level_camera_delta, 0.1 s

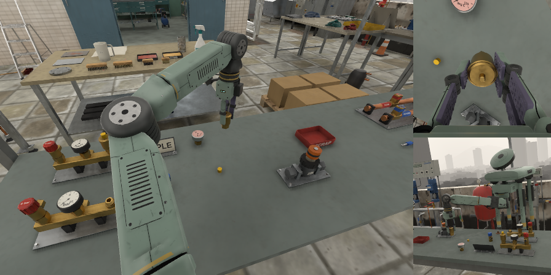R 71 389 581, 0 100 1, 47 -1 88, 36. Base. Head -7 40. Camera 538, 0 65 76, 100 0 0

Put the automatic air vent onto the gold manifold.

R462477465499483499490 B500500500 E501500
